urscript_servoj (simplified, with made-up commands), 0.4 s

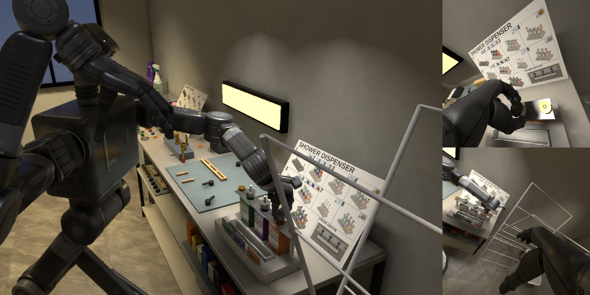R joints 110 67 -41 102 -75 115 -162, 323 -345 548, 0 0 -100, 89 45 0, 96, tips 15 -12 123, 21 106 124, 4 106 125, -13 107 122, -28 104 102. L joints 85 -1 -88 59 51 -108 119, 574 26 172, 1 0 -100, -45 -89 0, 32, tips 15 -23 124, 24 -70 125, 7 -71 125, -10 -40 66, -22 -40 59. Torso joints 302. Base. Camera 596 -845 736, -21 90 -37, 98 22 -2
right: servoj([1.9128, 1.1676, -0.7087, 1.7864, -1.3033, 2.0152, -2.8201])
right: rq_move(0)
right: set_thumb([0.015, -0.012, 0.123])
right: set_index([0.021, 0.106, 0.124])
right: set_middle([0.004, 0.106, 0.125])
right: set_ring([-0.013, 0.107, 0.122])
right: set_little([-0.028, 0.104, 0.102])
left: servoj([1.4786, -0.0215, -1.5371, 1.0337, 0.8861, -1.8780, 2.0841])
left: rq_move(169)
left: set_thumb([0.015, -0.023, 0.124])
left: set_index([0.024, -0.070, 0.125])
left: set_middle([0.007, -0.071, 0.125])
left: set_ring([-0.010, -0.040, 0.066])
left: set_little([-0.022, -0.040, 0.059])
set_torso([0.302])
set_base([0.000, 0.000, 0.0000])

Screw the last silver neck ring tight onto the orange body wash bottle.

right: servoj([1.9130, 1.1682, -0.7082, 1.7868, -1.3024, 2.0152, -2.8201])
left: servoj([1.4790, -0.0066, -1.5390, 1.0628, 0.8847, -1.8696, 2.0587])
left: rq_move(221)
left: set_thumb([0.018, -0.052, 0.115])
left: set_index([0.022, -0.056, 0.122])
left: set_middle([0.006, -0.057, 0.120])
left: set_ring([-0.010, -0.040, 0.063])
left: set_little([-0.021, -0.040, 0.057])
set_base([0.000, 0.000, -0.0004])
